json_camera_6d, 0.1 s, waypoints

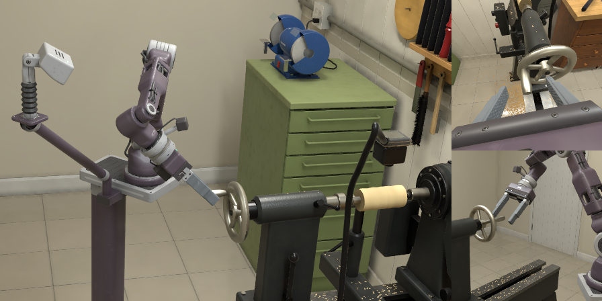R -45 99 1777, 65 63 43, 33 28 -90, 78. Camera 1915, 7 -92 -39
{"arm": {"position": [-0.045, 0.099, 1.777], "rotation": [0.688, -0.725, 0.028, 0.328, 0.276, -0.903], "gripper": 0.078}}

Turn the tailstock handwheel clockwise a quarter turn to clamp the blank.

{"arm": {"position": [-0.084, 0.082, 1.759], "rotation": [0.689, -0.724, 0.035, 0.330, 0.270, -0.904], "gripper": 0.099}}
